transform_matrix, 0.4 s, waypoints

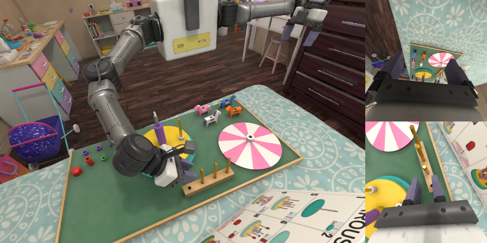R 692 -282 117, 11 66 -74, 99 -16 0, 26. L 419 321 291, 1 -24 -97, 100 4 0, 94. Base. Camera 926 -345 542, -70 20 -68, 36 93 -9
right matrix: 0.124 0.986 0.109 0.692 0.734 -0.165 0.659 -0.282 0.668 -0.002 -0.744 0.117; gripper: 0.026
left matrix: -0.043 0.999 0.008 0.419 0.970 0.044 -0.239 0.321 -0.239 -0.003 -0.971 0.291; gripper: 0.094
base: 0.000 0.000 0.000

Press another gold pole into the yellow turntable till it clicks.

right matrix: 0.124 0.986 0.111 0.692 0.736 -0.166 0.656 -0.282 0.666 0.000 -0.746 0.112
left matrix: -0.043 0.999 0.008 0.419 0.970 0.044 -0.240 0.321 -0.240 -0.003 -0.971 0.290
